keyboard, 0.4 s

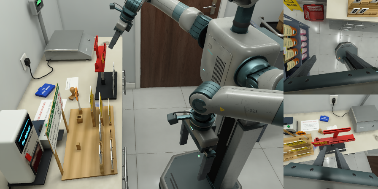R -152 615 1153, -45 88 11, 23 0 97, 38. L 170 653 457, 0 100 0, -27 0 96, 128. Base. Camera 937, 1 64 77, 100 -1 0

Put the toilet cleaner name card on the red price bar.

R> d13 f15 s45 k2 e15 l6
